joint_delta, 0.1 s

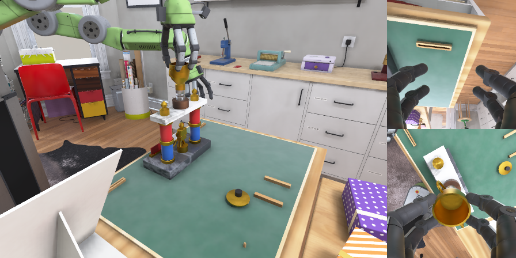R joints -10 20 79 12 58 -145 128, 591 -110 310, 0 0 -100, 49 -87 0, 40, tips 19 -28 146, 18 28 146, -18 28 146, -18 -27 146. L joints 1 6 62 21 35 -78 -100, 669 151 113, 38 -20 -90, 48 88 0, 68, tips 18 42 146, 18 -42 146, -18 -42 147, -18 42 146. Torso joints 833. Base. Camera 621 -735 424, 1 90 -45, 100 -2 -1

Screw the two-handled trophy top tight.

R500501499499498502506501t500500500i500500500m500500500r500498500 L500501499500500500500500t500500500i500500500r500500500 B500500500
